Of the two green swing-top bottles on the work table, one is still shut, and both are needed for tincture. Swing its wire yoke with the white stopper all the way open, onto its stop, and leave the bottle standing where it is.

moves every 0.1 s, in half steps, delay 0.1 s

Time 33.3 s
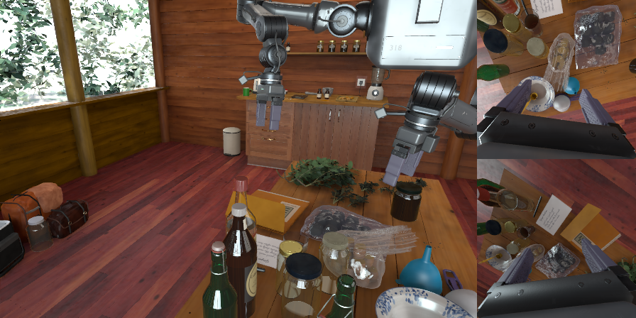C518 R522557491493599486467511594094e510463567 L597573425487599510575504566094e671549469

hold
B500496497
B500485490
B500471481
B501457473
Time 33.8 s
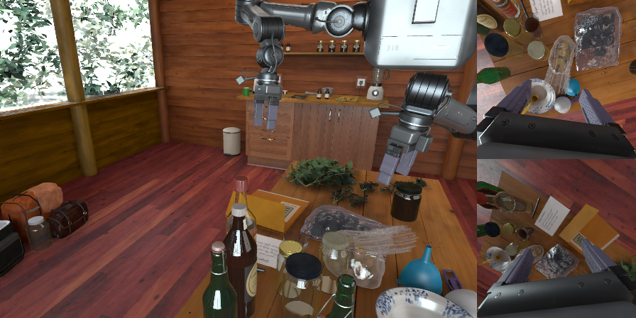C518 R518557495493599486469511594094e508463570 L592573427487599510576503565094e668549469

B502448466
B503442463
B504441462
B504444463
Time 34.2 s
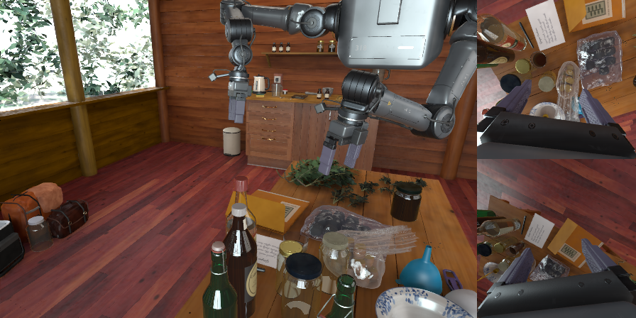C518 R493557518492599487479511597094e493463592 L559573443488599511582503556094e642549476

B504451467
B503460474
B502473483
B501488492
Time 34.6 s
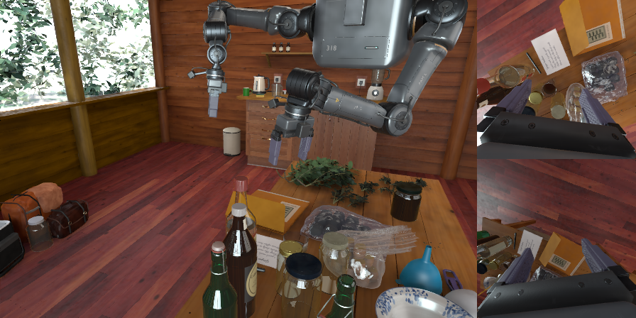C518 R473557540490599488488511599094e479463615 L532573459489599512587504549094e616548485

hold
hold
hold
hold
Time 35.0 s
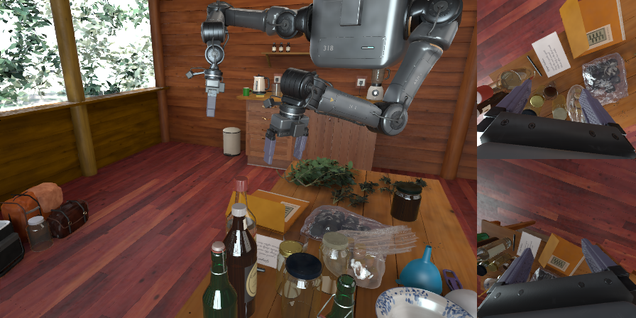C518 R472557541491599488489511599094e478463618 L531573460490599512588503548094e613549486

hold
hold
Re501520506
Re500540508
Re501544513
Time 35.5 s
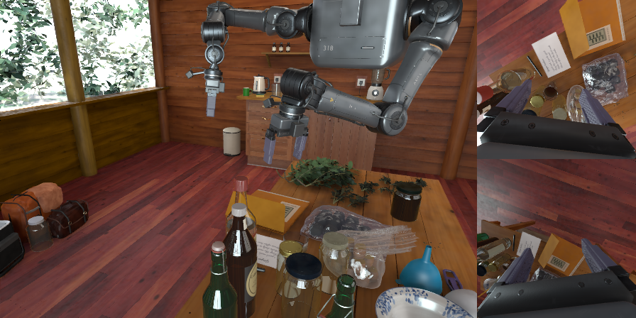C518 R472557542490599488489511599094e478464619 L531573460489599512588504548094e613549486

hold
Re501520506
hold
Re500514502
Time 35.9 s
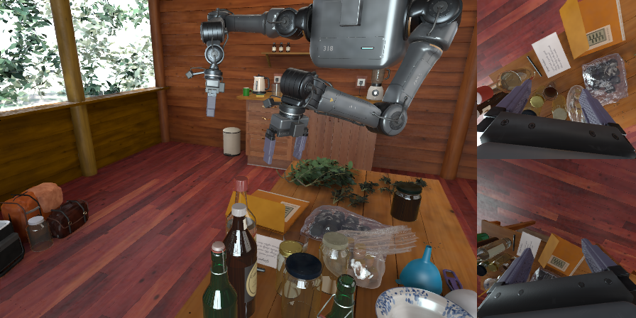C518 R472557542490599488489511599094e478471620 L531573460489599512588503548094e613549486

hold
hold
Re500508500 Le500498500
hold
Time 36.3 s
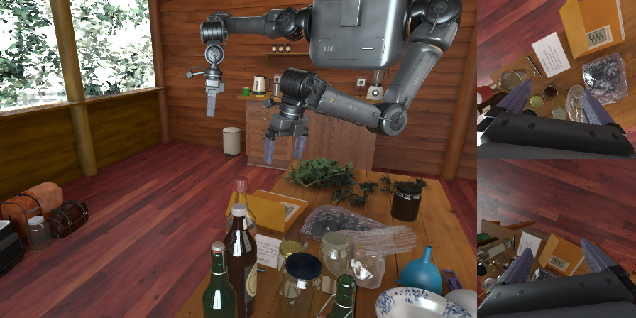C518 R472557542490599488489511599094e478473621 L531573460489599512588503548094e613549486

hold
hold
hold
hold
Re500508500 Le500498500
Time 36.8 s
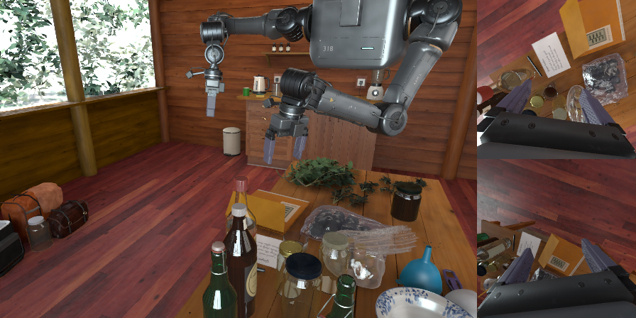C518 R472557542490599488489511599094e478474621 L531573460489599512588503548094e613549486

hold
R499496487498496502500 L500498490500498500460
R501490465493492505500 L503496468500494500460
R501480437488484510500e487520475 L502494443502490502460e498494491
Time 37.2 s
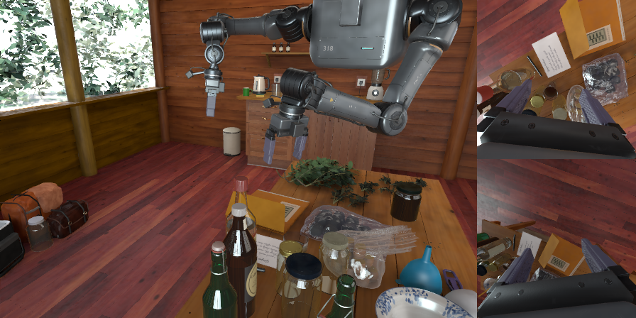C518 R472557541490599487488511599094e478475620 L531573460489599512587503548094e612549486

R502472411483478513500 L500490422502486502460e484484480
R501462388478472518500 L498488414503484505500e479478471
R502462386478472518500 L495486407503482507500
R502466392478472516500 L496488411504482509500
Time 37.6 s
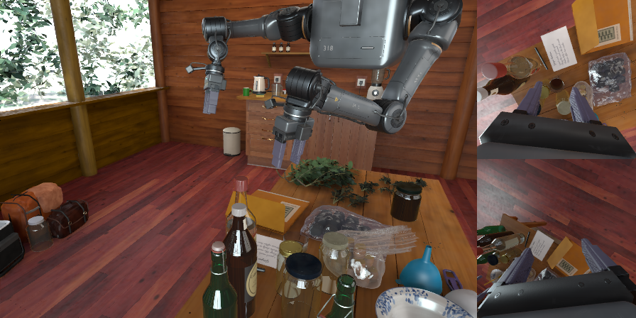C518 R472551523484595474472521594094e474480613 L531571444486598513582505557054e609545481

R502464394478472516500 L493486417506482509500
R504464393478474518500 L491482418506482511500
R504464393478474518500 L490480420505480513500
R506464395478472516500 L489482424505480513500
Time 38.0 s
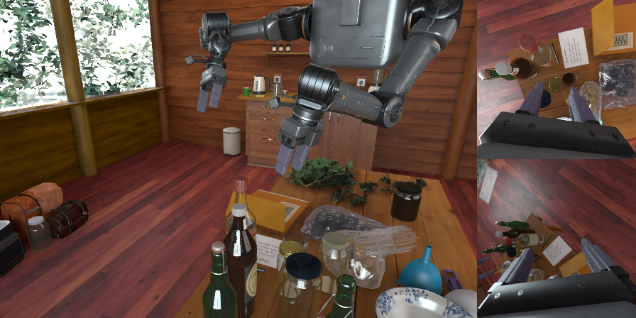C518 R473543499480587456450530581094e470486601 L529568425477596515573507568050e603539476

R504464395478472516500 L485480427505480513500
R504464395478474516500 L484478429507480516500
R506462395478474516500 L483476433508480518500
R506462395478474516500 L483474437508480518500
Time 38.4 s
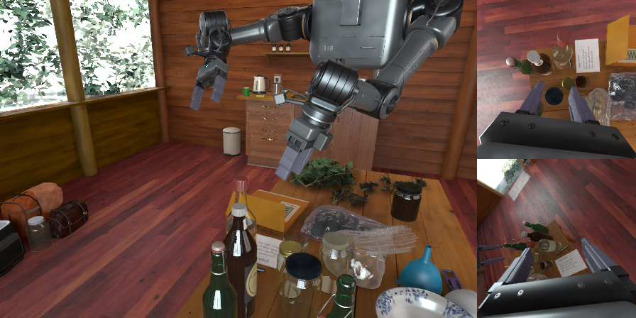C518 R474536476481576438431534564094e468492590 L526563409464592515561511579050e596530471

R508464395478472516500e498512453 L480472441508480518500
R508464395478472516500e500512451 L479470444508480520500
R507462397476474515500e505520448 L478468448508480520500
R507464397476474515500e510528445 L477466452510480520500
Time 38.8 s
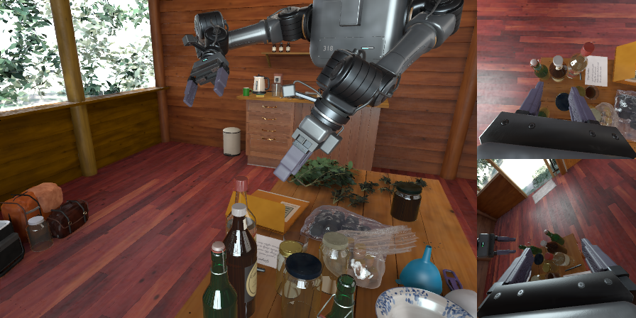C518 R476527453487563424416533542094e468495578 L522557396449585515547512588050e590520465

R507464397478472516500e511524439 L478464457510480522500
R507464397478472516500 L476462460510480522500
R509464398478474516500 L474460466512482523500
R509462398478474516500 L473456474511482525500
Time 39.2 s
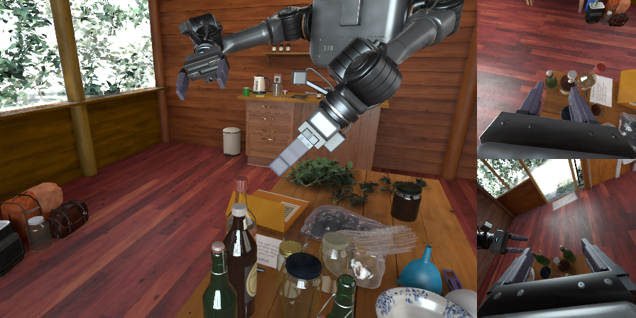C518 R477519430497549413406527518094e470500564 L517550386434574513531511594050e587510461

R509462398478472516500 L474454478511482525500e484462497
R509464400478472518500 L474454480511482527500e485436485
R511464400478472516500 L472448486511482527500e487412475
R510464404479474514500 L471448500512486523500e490416478
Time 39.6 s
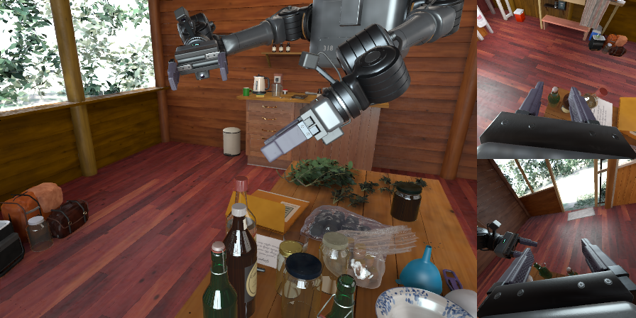C518 R479511408511535407401516495094e475499547 L511540381419558509516507598050e584499458

R508468412481476514500 L474452509510490520500e495432487
R507474426483480513500 L480460508508490518500e498444491
R506480444488486510500 L484468507507492514500e499456494
R503488466493492505500 L488480508504496509500e500474498
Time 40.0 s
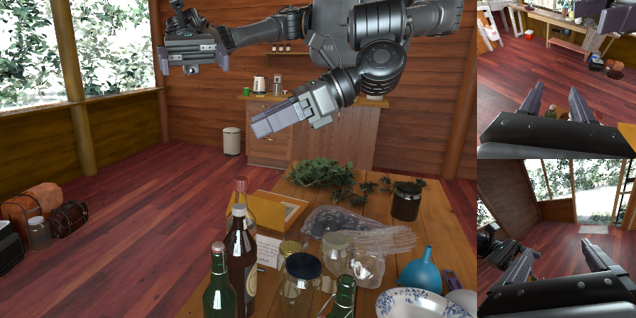C518 R481504388525523406403503475094e484492527 L505529381410543504505502600050e582483455

R501494486496496501500
hold
hold
hold
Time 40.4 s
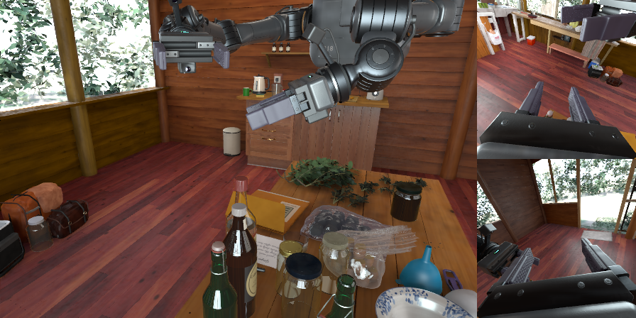C518 R482503384528520406404500471094e488489521 L504527382408540503504500600050e582480455

hold
hold
L502500498
hold
hold
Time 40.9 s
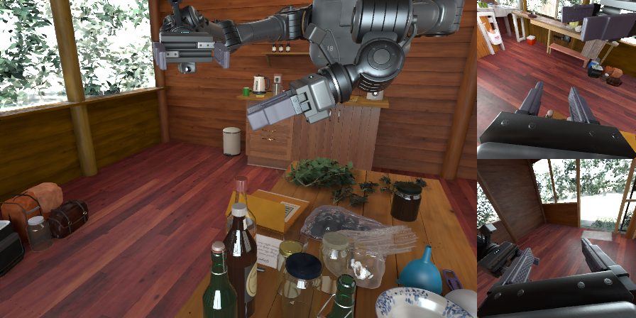C518 R482502384528520406404500471094e487489521 L504527382408540503504500600050e582480455

hold
L500502500
R500506500 L500508500
R500514500e500512500 L500514500e500514500
R500524500e500522500 L500522502e500524500
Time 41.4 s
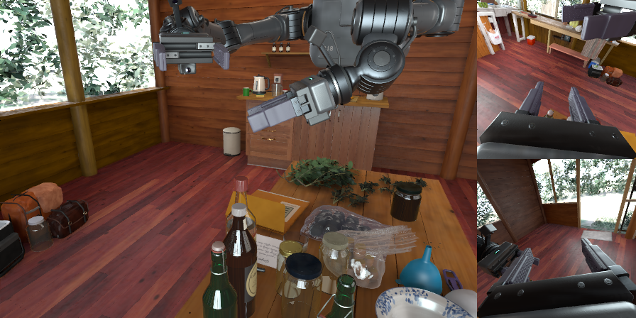C518 R482503384528520406404500471094e487489522 L504528382408540503504500600050e582480454

R500530500e500530500 L500530502e500532500
R500534500e500536500 L500534500e500536500
R500542500e500542500 L500542500e500542498
R500550500e502546500 L500550500e500548498
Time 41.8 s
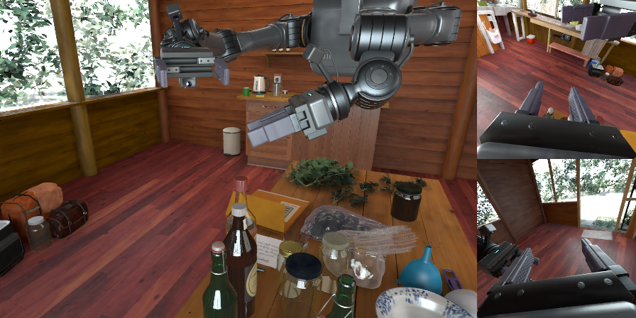C518 R482511384528520406404500471094e487496522 L504535382408540503504500600050e582487455

R500556500e502550498 L500556500e502550498
R500550500e502546500 L500548500e500546500
R500540500e500542500 L500540500e500542500
R500540500e500542500 L498540500e500542500
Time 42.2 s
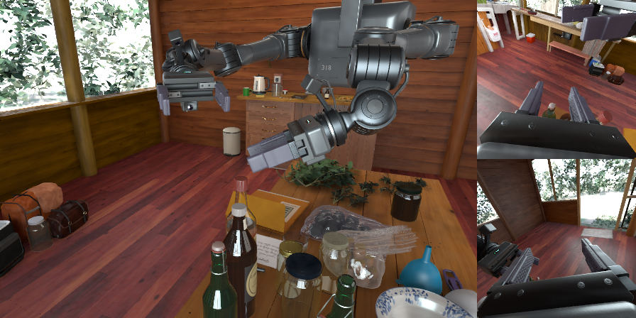C518 R482522384528520406404500471094e488506521 L504546382408540503504500600050e582497454

R500544500e500542500 L500544500e500544500
R500544500e500542500 L502544500e500544500
R500542500e500544500 L500544500e500544500
R500540500e500542500 L498540500e500542500
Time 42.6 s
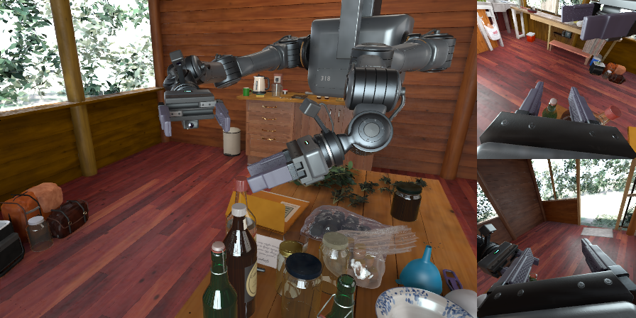C518 R482531384528520406404500471094e488516521 L504556382408540503504500600050e582507454

R500542500e500542500 L500540500e500542500
R500544500e500542500 L500542500e500544500
R500542500e500542500 L500542500e500542500
R500542500e500542500 L500542500e500542498
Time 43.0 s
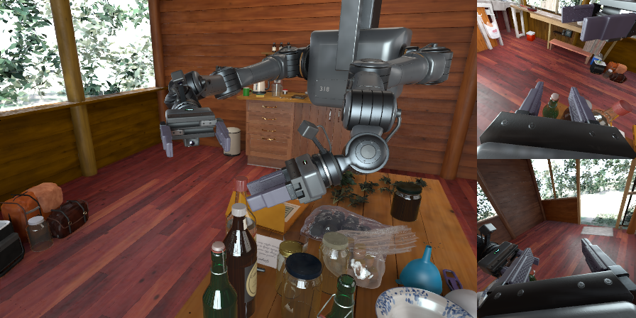C518 R482541384528520406404500471094e488525521 L504565382408540503504500600050e582516454

R500544500e500544500 L500544500e500544498
R500546500e500546500 L500546500e500546500
R500544500e500546500 L500546500e500546500
R500544500e500544500 L500544500e500546500
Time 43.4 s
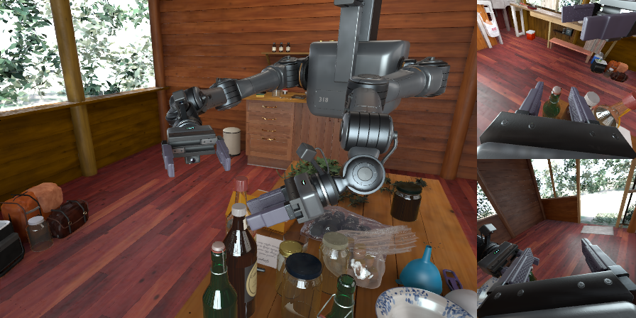C518 R482551384528520406404500471094e488535521 L504575382408540503504500600050e582526454

R500544500e500544500 L500542500e500544500
R500542500e500544500 L500542500e500544500
R500544500e500544500 L500544500e500544500
R500546500e500544500 L500546500e500546500
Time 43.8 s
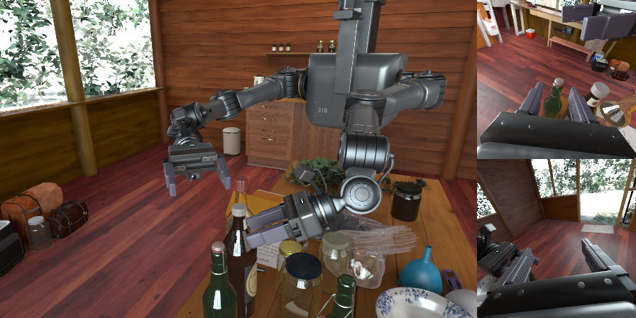C518 R482560384528520406404500471094e488545521 L504585382408540503504500600050e582536454

R500544500e500544500 L500544500e500546500
R500544500e500544500 L500544500e500544500
R500540500e500542500 L500542500e500542500
R500542500e500542500 L500542500e500542500
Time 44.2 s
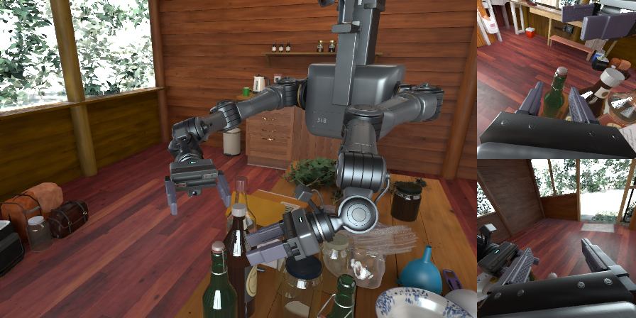C518 R482570384528520406404500471094e488554521 L504594382408540503504500600050e582546454

R500542500e500544500 L500542500e500542500
R500540500e500542500 L500538500e500542500
R500534500e500538500 L500532500e500538500
R500524500e500530500 L500524500e500530500
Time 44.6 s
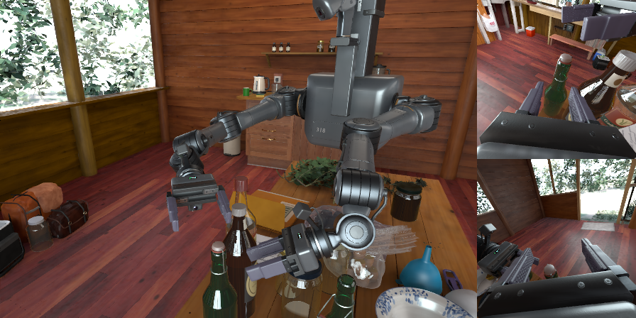C518 R482579384528520406404500471094e488564521 L504603382408540503504500600050e582555454

R500516500e500520500 L500518500e500520500
R500508500 L500510500e500508500
Le500502500
hold
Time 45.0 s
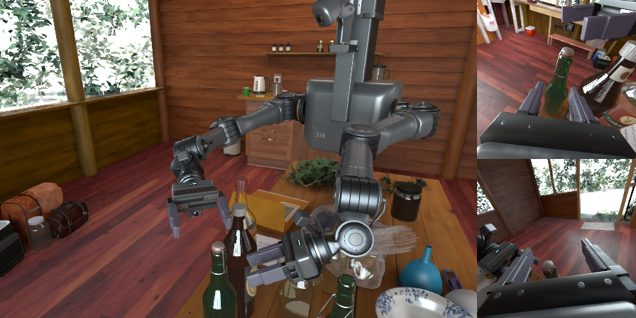C518 R482582384528520406404500471094e487568521 L504606382408540503504500600050e582559454

hold
hold
hold
R500504500 L489504502
R500508498 L479510504500502500500
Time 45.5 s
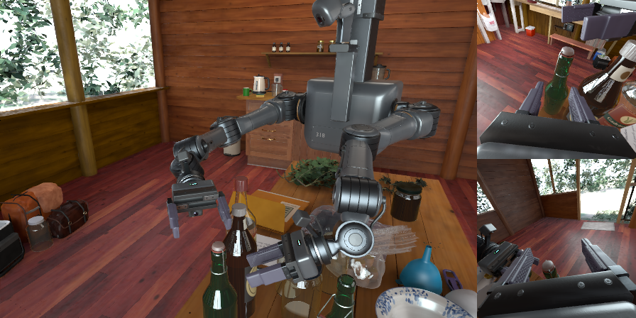C518 R482582384528520406404500471094e487568522 L504606382408540503504500600050e582559454

R500510498 L470514506
R500512498 L466516507502502500500
R500512498 L461516508
R500512498 L462518506500502500500
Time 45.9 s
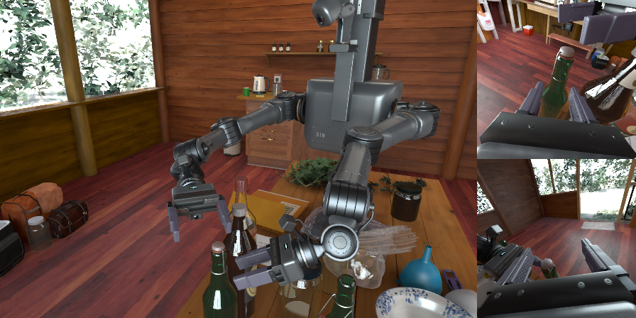C518 R482584383528520406404500471094e488569521 L497609384408540505505499600050e583561453

R501512496 L464516507
R499512496502500500500 L469514504
R500512498 L472512504
R500512498 L479508502500500500460
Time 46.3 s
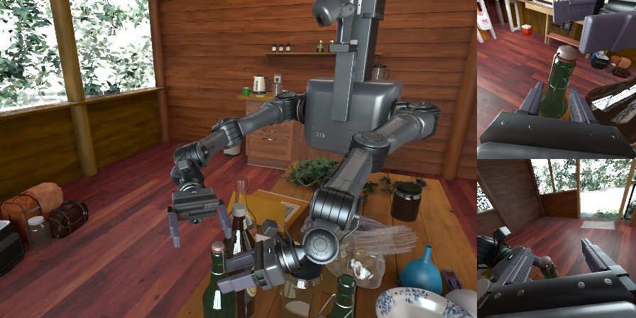C518 R482587383528521406404500471094e489570520 L489613385408540506506499600050e587564449

R500514498 L487506503500500500460
R503512496 L494504501500498500460
R502512498 L496502501
R500510498
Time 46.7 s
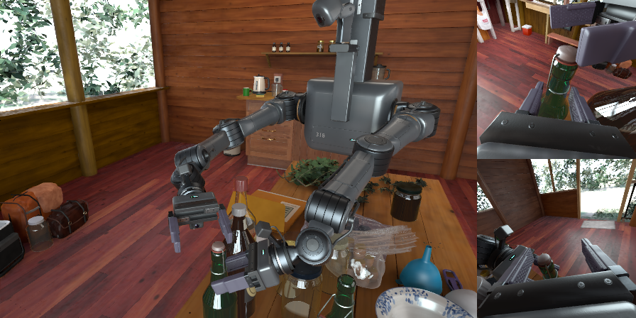C518 R482590382528521406404500471094e490570519 L487614385408540505506499600047e588565448

R498508498 L500500500500500500460
R500506498500500502500 L500500500500500500490
L500500500500500500490
L500500500500500500490
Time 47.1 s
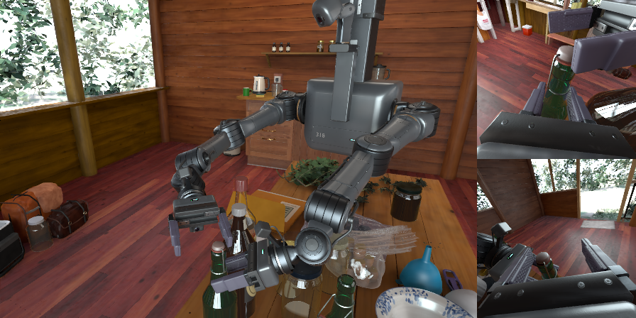C518 R482591382528521406404500471094e491571519 L487614385408540505506499600043e588565448

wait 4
R494496501 L500504500
R490494500500502498500 L500508500
R489494496
R491498494
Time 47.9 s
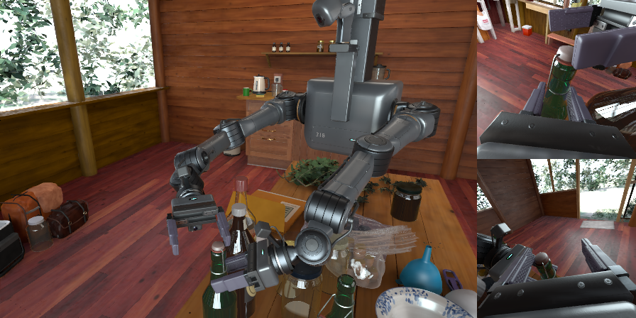C518 R481590382528521406404500472094e491570518 L486614385408539505506499600043e589566448

R489498496500504500500
R485498495502508498500
R483502494503510496500
R484504497503510495500
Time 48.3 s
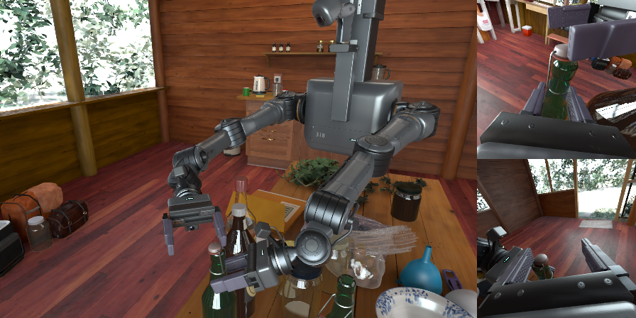C518 R479590380525522406403501474094e492569517 L486614385408539505506499600043e589566447

R488506498505508495500
R488504498505508495500
R494504499
hold
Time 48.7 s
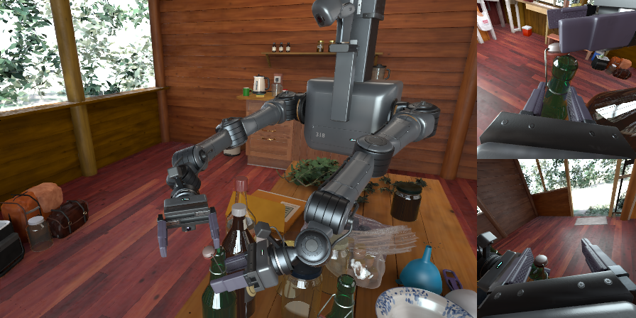C518 R475590379520524405402505481094e493568516 L486614385408539506506499600043e589566447

hold
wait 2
R504502503
hold
hold
